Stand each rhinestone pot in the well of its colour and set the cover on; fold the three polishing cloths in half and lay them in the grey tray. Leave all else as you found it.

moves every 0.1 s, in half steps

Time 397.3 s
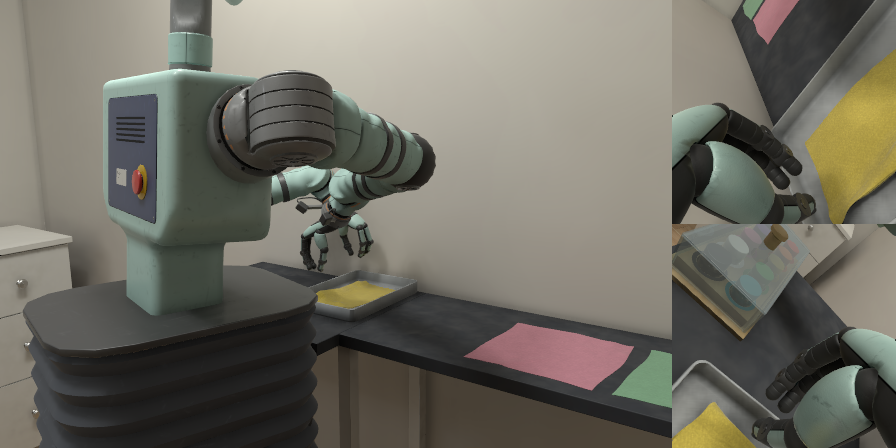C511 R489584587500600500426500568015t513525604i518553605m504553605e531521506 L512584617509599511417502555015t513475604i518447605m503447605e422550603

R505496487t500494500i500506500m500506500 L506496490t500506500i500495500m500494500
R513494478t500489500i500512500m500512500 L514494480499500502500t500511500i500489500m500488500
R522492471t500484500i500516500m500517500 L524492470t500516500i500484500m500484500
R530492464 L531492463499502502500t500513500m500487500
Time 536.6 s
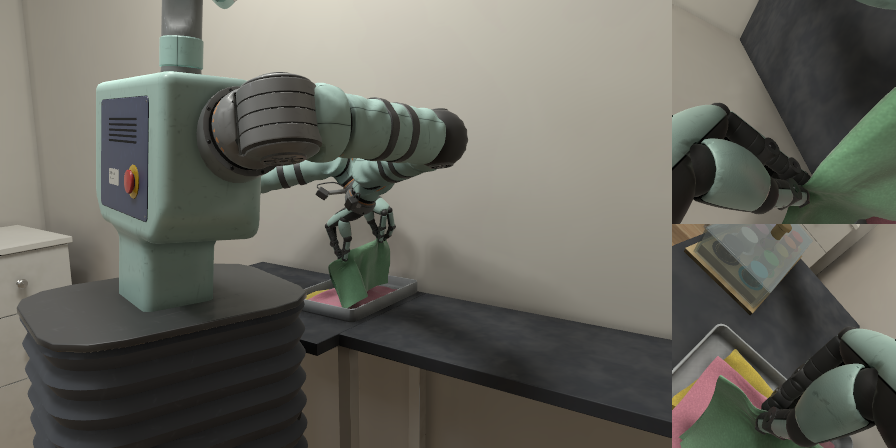C511 R503577578505600496426506567000t512531605i515540605m506539606e542511500 L526572601514597517419502559000t511466605i519460605m504458605e430540612

R526472471 L520486482505498496500
R529474471502500504500 L514488485504500498500
R529476471502500504500 L516488484505500496500
R529478471502500504500 L524488479505500496500e527508486
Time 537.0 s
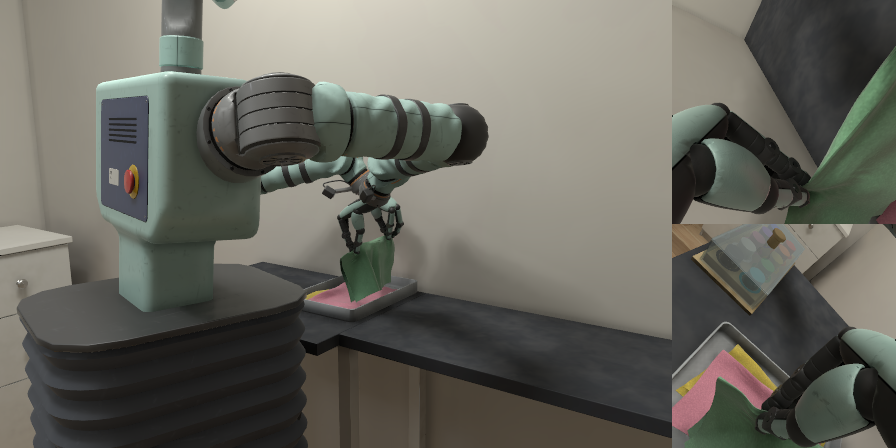C511 R510571572502600499426502568000t512531605i515540605m506539606e548510492 L531569597517596521419502558000t511466605i519460605m504458605e434540611

R530482469 L531490474505500496500
R531484467501500503500 L533492471505500496500
R530490469501500503500 L533496471
R529496471 L531498472502500497500
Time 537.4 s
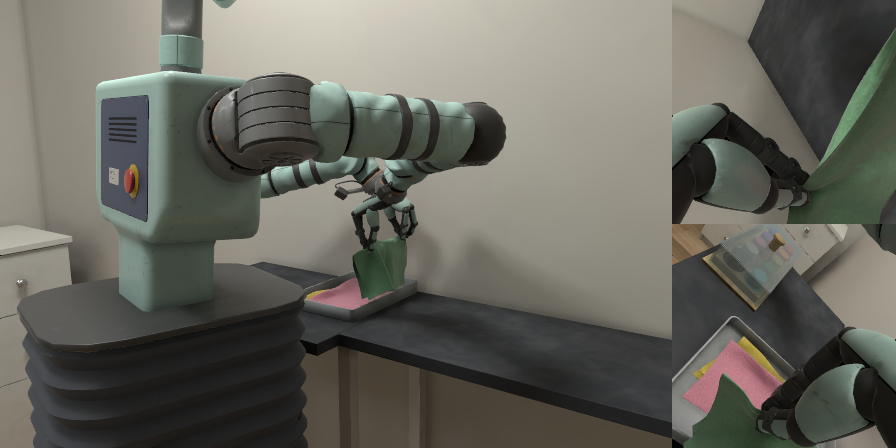C511 R517569566500600500426500568000t512531605i515540605m506539606e552509483 L538569591519595523419502558000t511466605i519460605m504458605e441541608

R527498474 L528498477
R524500475 L523500481
R519500479 L518500481
R516500481 L516500484
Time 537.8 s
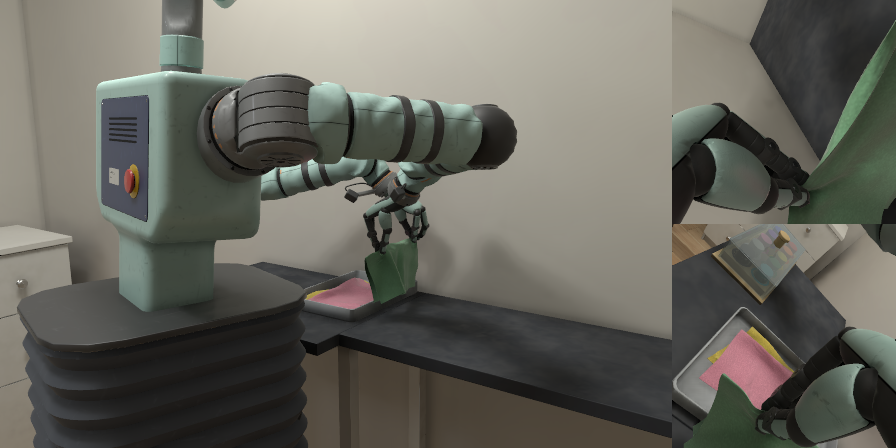C511 R523569561500600500426500568000t512531605i515540605m506539606e555510478 L544569587520595524419503558000t511466605i519460605m504458605e447542605

R513500482 L512500488
R511500485 L510500492
R506500490 L507500492
R504498493 L505498496
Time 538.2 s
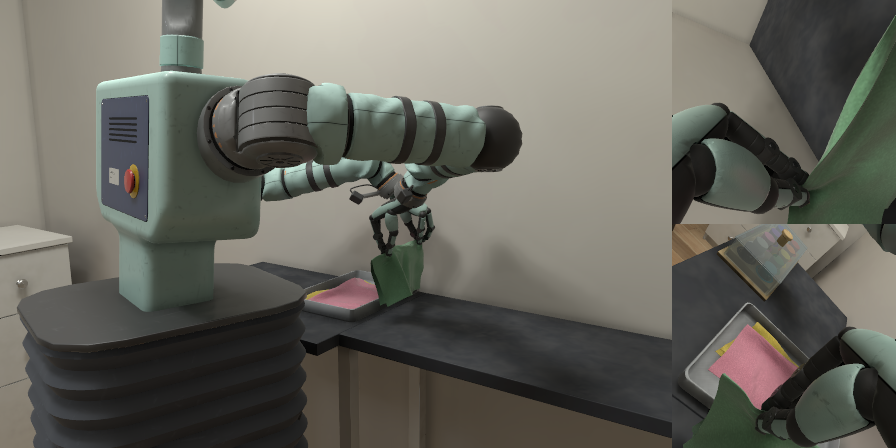C511 R525570559500600500426500568000t512531605i515540605m506539606e556511475 L546570585520595524419502558000t511466605i519460605m504458605e449542603

hold
L500496500
hold
hold
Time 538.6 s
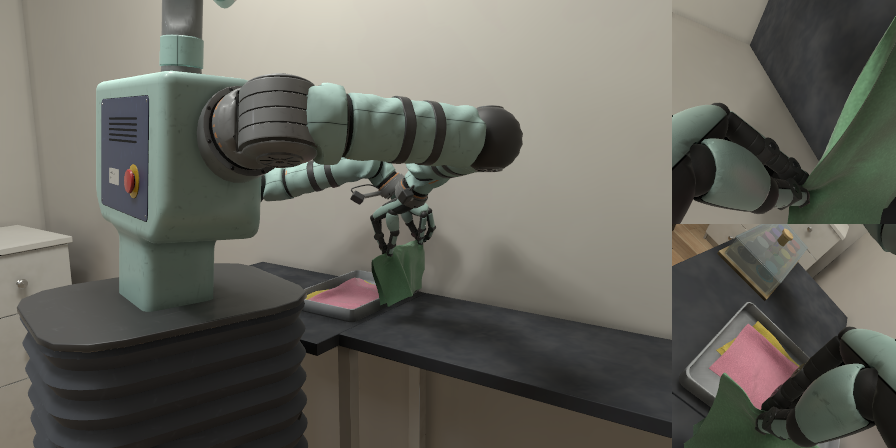C511 R526570559500600500426500567000t512531605i515540605m506539606e556511475 L546570585520595524419503558000t511466605i519460605m504458605e450542603

hold
L497498501
hold
hold
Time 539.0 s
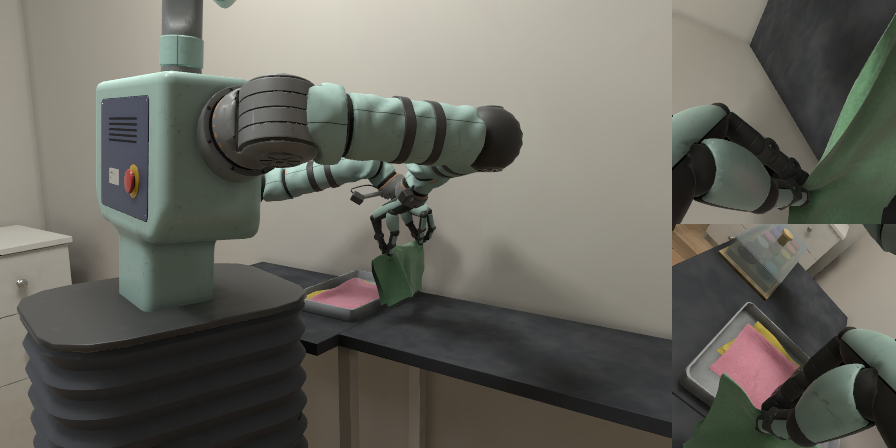C511 R526570559500600500426500567000t512531605i515540605m506539606e556511475 L546570585520595524419503558000t511466605i519460605m504458605e450542603

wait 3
R497502498 L496502502
R495508501 L495508504
R494516503 L494514506
R491522504 L490520508
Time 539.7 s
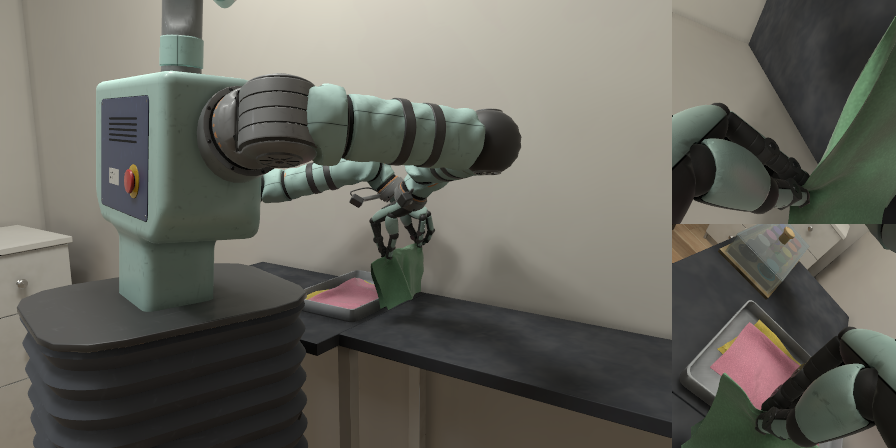C511 R525572559500600500426500567000t512531605i515540605m506539606e555512475 L546572585520595524419503558000t511466605i519460605m504458605e449543603

R486526508e494514515 L487524511
R484526511e491514520 L485526514
R479522516e489514523 L480524518
R474518517 L474518520
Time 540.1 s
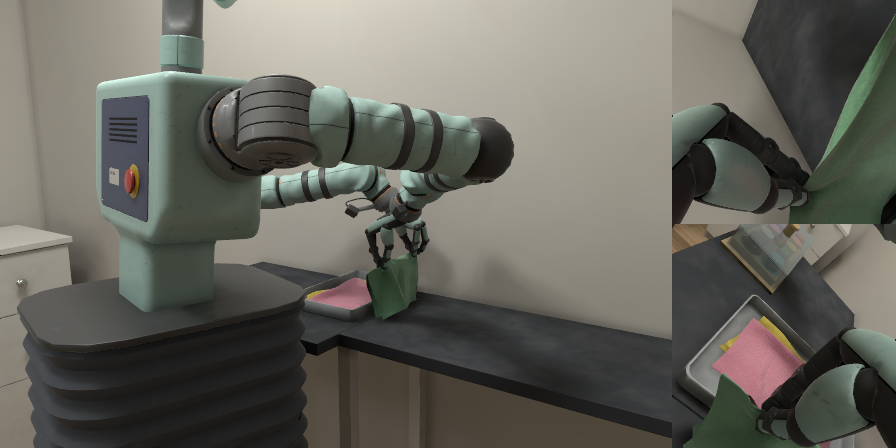C511 R522578562500600500426500567000t512531605i515540605m506539606e553515479 L543578588520595524419503558000t511466605i519460605m504458605e445546603

R472516521 L471514522
R472512521 L471510525
R469510521 L471512525
R469510521 L471510522
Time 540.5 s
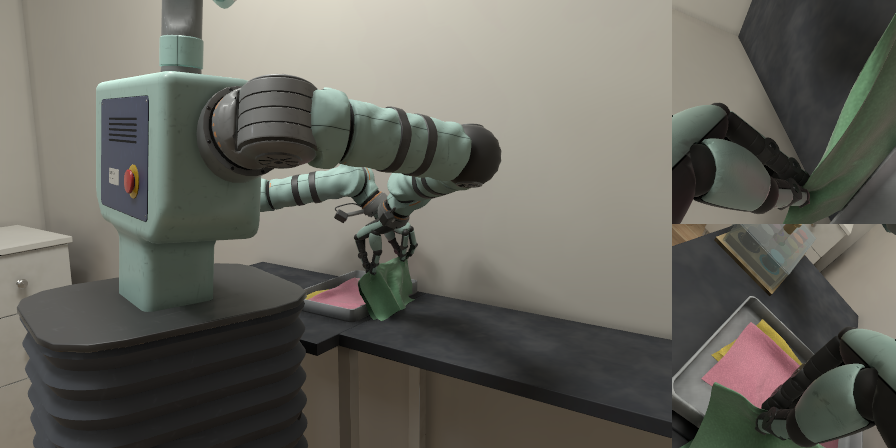C511 R517581567500600499426500567000t512531605i515540605m506539606e550517485 L537581593520595524419503558000t511466605i519460605m504458605e438547605

R469510521 L471510522
R471508522 L471510525
R469508521 L471510525
R470508520 L471508522
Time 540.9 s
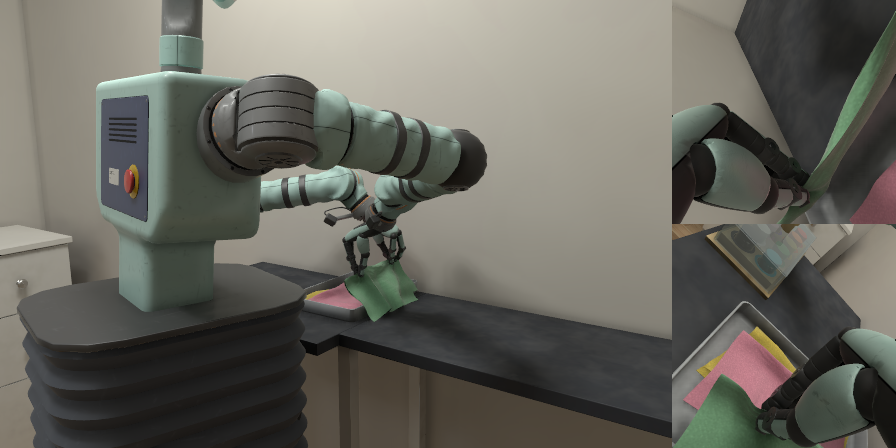C511 R511584572500600499426500567000t512531605i515540605m506539606e547519491 L531584599520595523419503558000t511466605i519460605m504458605e432547607

R470510520 L471508522499500502500
R470510520 L472508523498500503500
R470512520 L472512523498500503500
R472512521 L472514523495500504500
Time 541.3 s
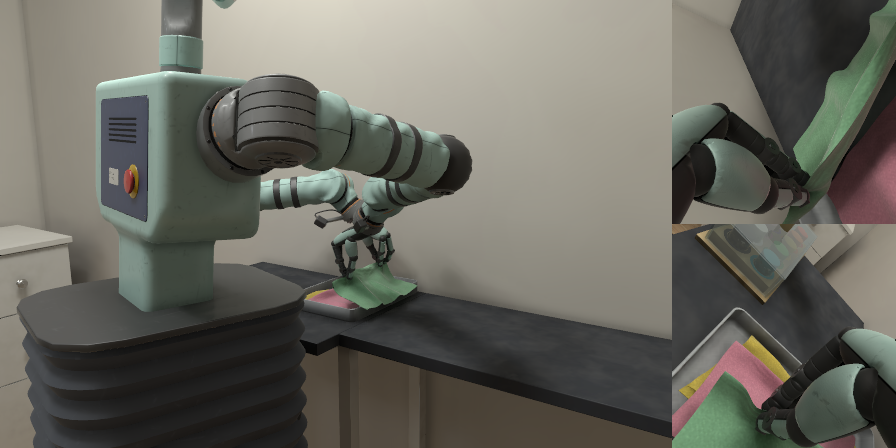C511 R505587577500600499426500567000t512531605i515540605m506539606e542522496 L525587604518596522419502558000t511466605i519460605m504458605e427547609

R472514521 L475512523494500506500
R473516519 L475514523494500506500
R475516515 L474516520494500506500
R476516514e476510521 L478516517495500504500
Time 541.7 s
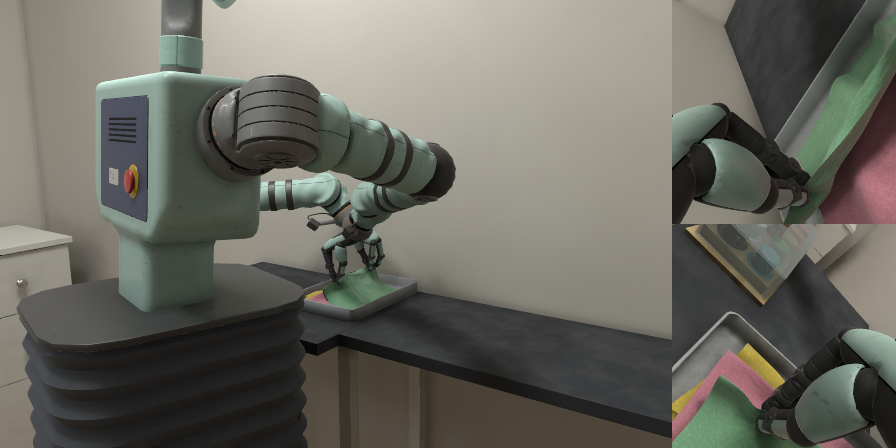C511 R500590581500600499426500567000t512531605i515540605m506539606e537525501 L520590608515597518419502558000t511466605i519460605m504458606e423547610

R479514513e477510519 L482514515
R481512512e479512516 L483514513499500502500
R483512509e481512512 L484512511
R484512507e481512509 L486510508
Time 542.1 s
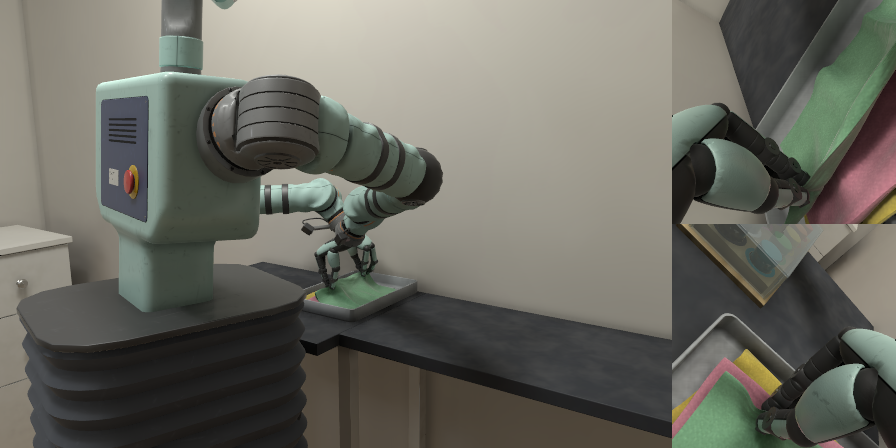C511 R496594585500600499426500567000t512531605i515540605m506539606e533527504 L516595611513598516419501558000t511466605i519460605m504458606e421548610

R488510505e483510509 L489508507
R489506503 L493506505
R492504502 L494504503
R495502501 L495502501
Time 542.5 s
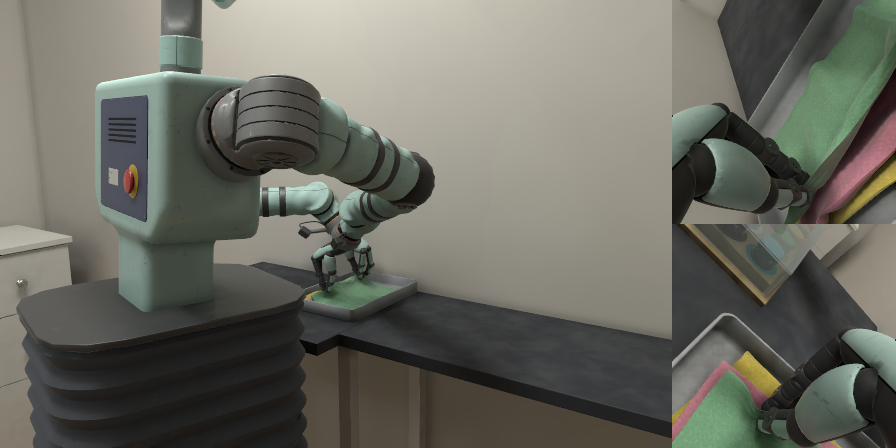C511 R494597586500600500426500568000t512531605i515540605m506539606e530529506 L514597613513598516419502558000t511466605i519460605m504458606e419548609

hold
hold
hold
Lt503482493i498509496m500504497
Lt502495497i499498499m499495499
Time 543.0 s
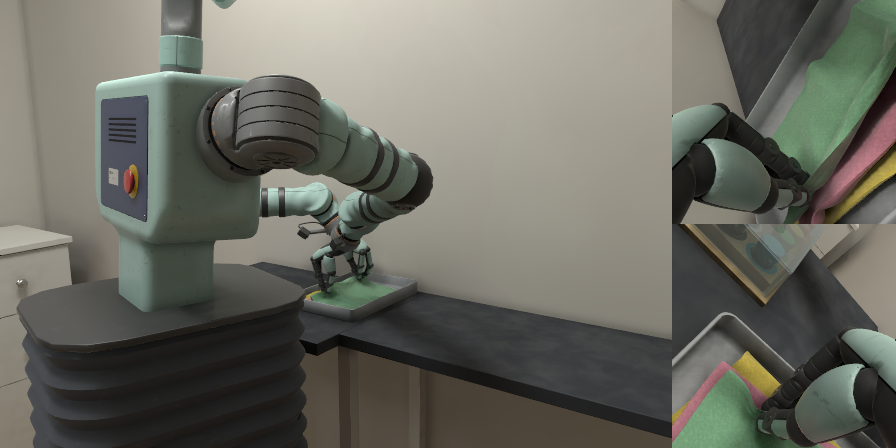C511 R494597587500600500426500568000t512531605i515540605m506539606e530529506 L514597613513598516419501558000t511466605i519459605m504457605e419548609

Lt502510499i499485501m499486500
Lt502516499i499484500m500483500
Lt502518500i499482500
L499496497t500510500i499490500
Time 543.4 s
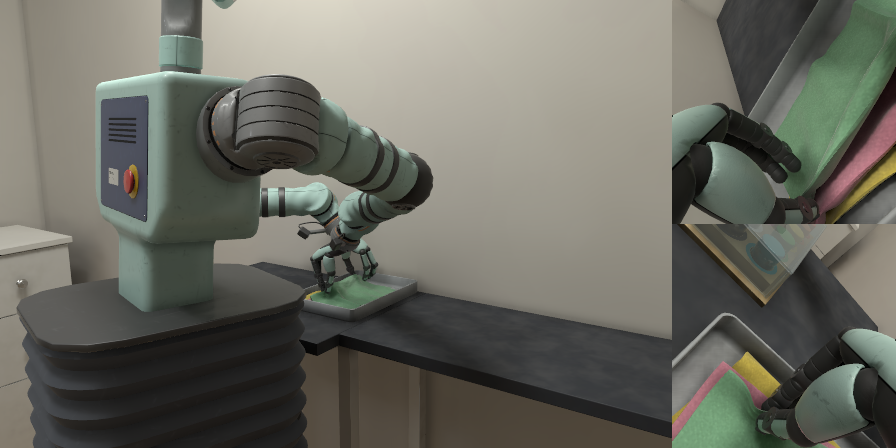C511 R493597587500600500426500568000t512531605i515540605m506539606e530529506 L514597613513598516419501558027t513480604i518442605m504441605e419548609

hold
hold
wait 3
L498496499
hold
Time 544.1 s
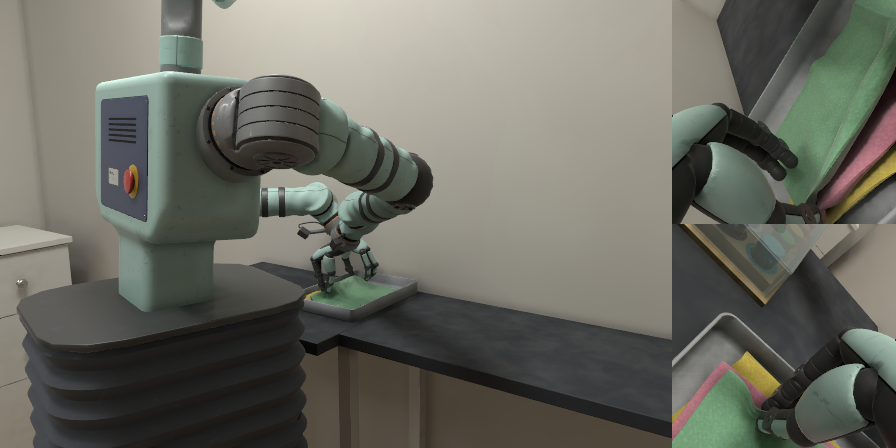C511 R493597587500600500426500568000t512531605i515540605m506539606e530529506 L514597613513598516419501558031t513482604i518439605m504439605e419548609

L498496499
L497496501
L499496502
L500498500
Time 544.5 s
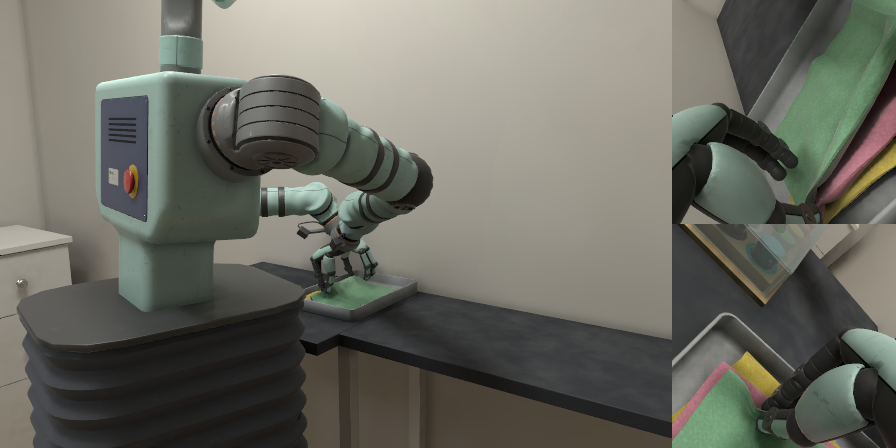C511 R493597587500600500426500568000t512531605i515540605m506539606e530529506 L513597614513598516419501558031t513482604i518439605m504439605e419548609

L498498499
L497500498
L499502497
L499502497
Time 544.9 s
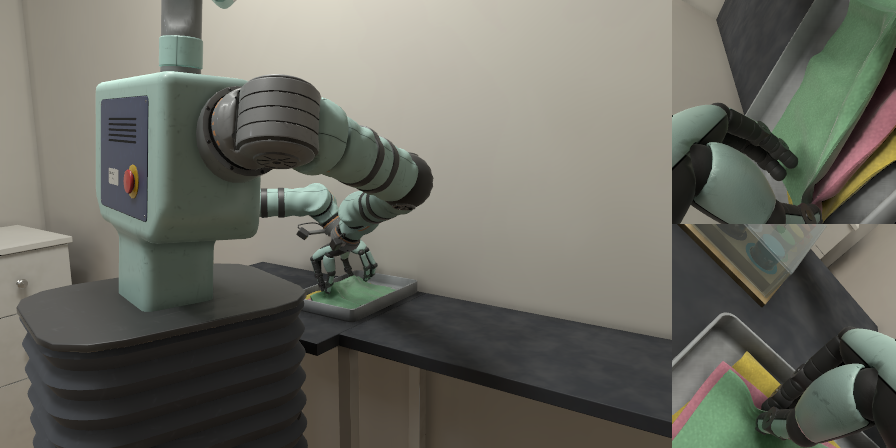C511 R493597587500600500426500568000t512531605i515540605m506539606e530529506 L513598614513598516419501558031t513482604i518439605m504439605e419548609

L499500497
L499500497
hold
hold
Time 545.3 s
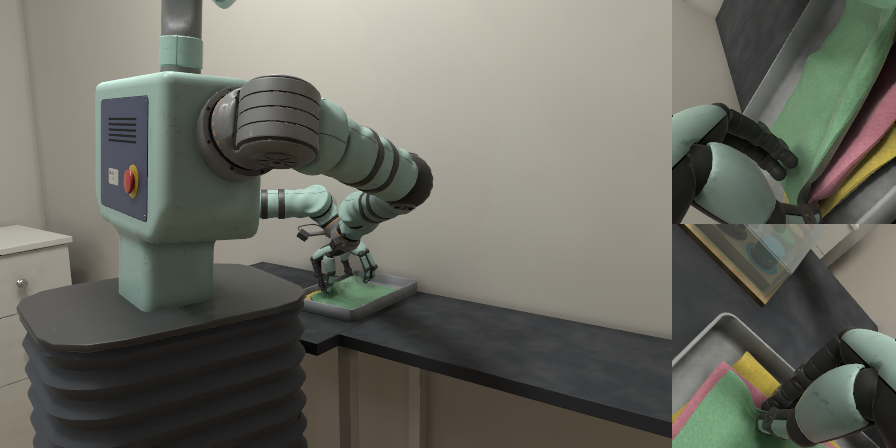C511 R493597587500600500426500568000t512531605i515540605m506539606e530529506 L513599614513598516419501558031t513482604i518439605m504439605e419549609

hold
L501498494506500506500
L504500493510500511500
L503500495509500512500
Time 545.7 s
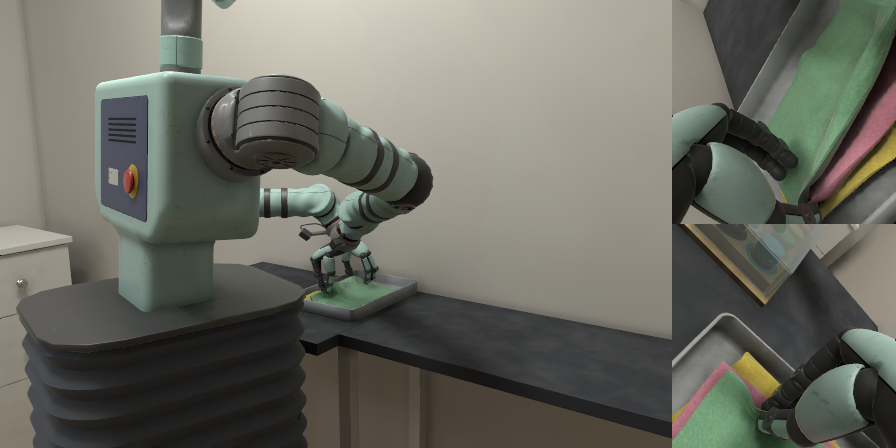C511 R493597587500600500426500568000t512531605i515540605m506539606e530529506 L514599614508598520419495558031t513482604i518439605m504439605e421548609

R499496497502500501500 L500498496508500510500
L499496497506500506500
L499498497
hold
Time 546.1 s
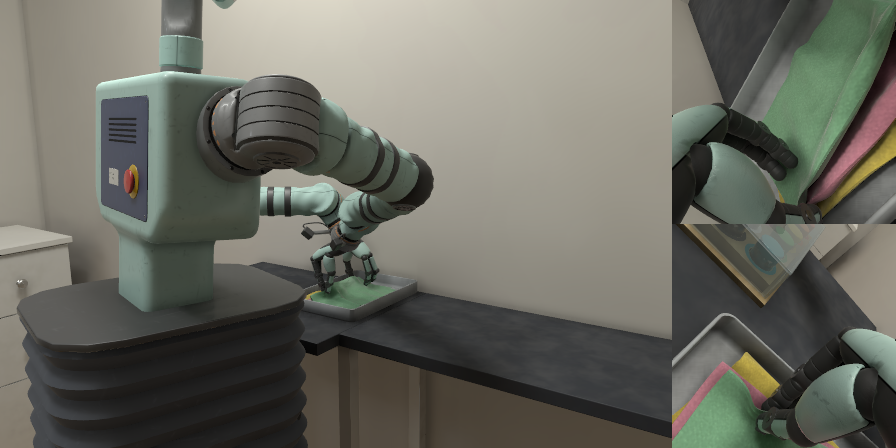C511 R493597587500600500426500568000t512531605i515540605m506539606e530529506 L513600614504597523419490558031t513482604i518439605m504439605e422547610

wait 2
L498496499t500495500i500506500m500505500
L496496500
L496496500t500495500i500506500m500505500
L496496500t500496500i500506500m500505500
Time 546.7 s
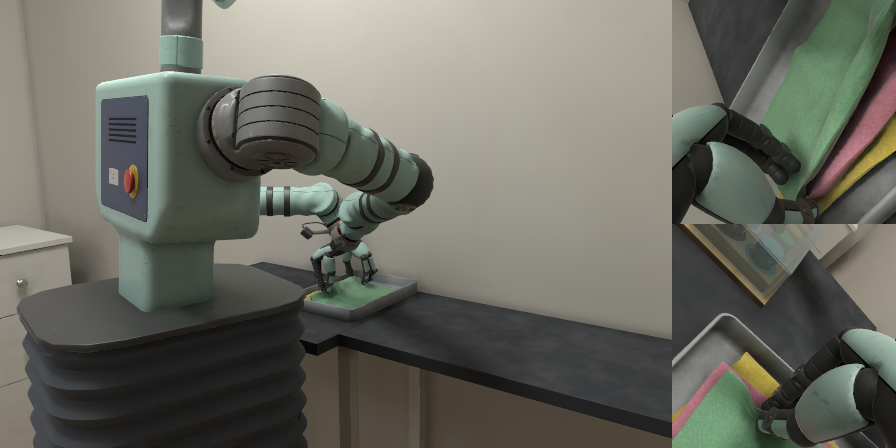C511 R493597587500600500426500568000t512531605i515540605m506539606e530529506 L513599614504597523419490558022t513478604i518444606m504444605e422547610

L495496501t500496500i500506500m500505500
L495494501t500496500i500506500m500505500
L496494500t500496500i500506500m500505500
L496494500499500497500t500496500i500506500m500505500
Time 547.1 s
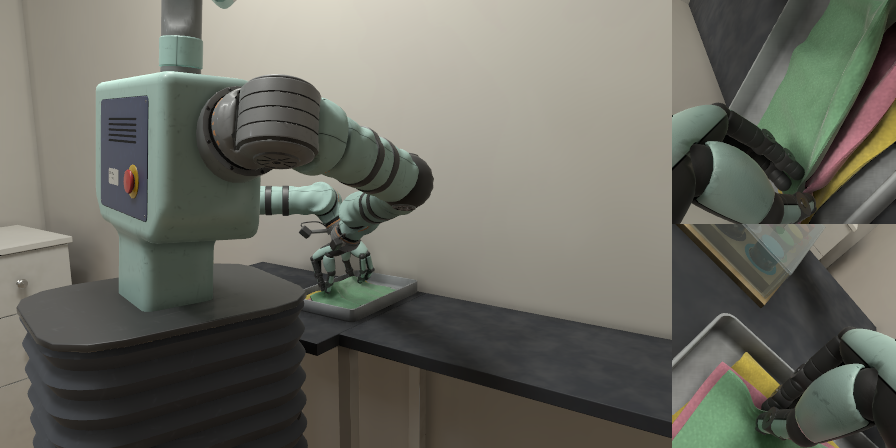C511 R493597587500600500426500568000t512531605i515540605m506539606e530529506 L512599615504597523419490558010t513473604i518451606m504450605e421547610

L497494501498500496500t500496500i500507500m500505500
L497492501498500496500t500495500i500507499m500505500
L498492499498500496500t500495500i500507498m500505500
L498494499498500496500t500495500m500505500
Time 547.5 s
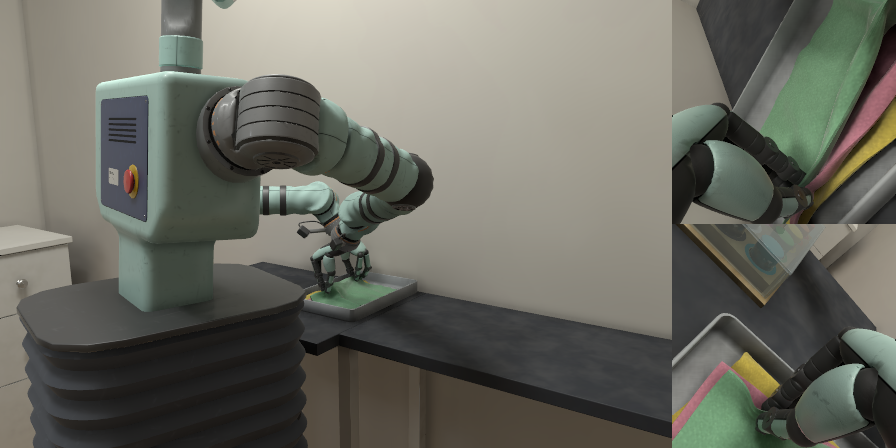C511 R493597587500600500426500568000t512531605i515540605m506539606e530529506 L512598616507597522419493558001t513470605i518457606m504455606e420547610

Lt500494500m500506500
Lt500496499i500501500m500502499
Lt501490497i499505498m500504498
Lt501484494i499510496m500506496
Lt501481493i498512495m500507497
